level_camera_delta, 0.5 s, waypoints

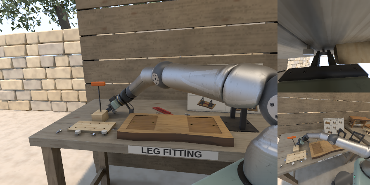R -216 334 984, -78 59 20, -25 0 -97, 23. Camera 355, -1 22 98, 100 4 0

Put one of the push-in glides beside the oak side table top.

R513484497500500500477
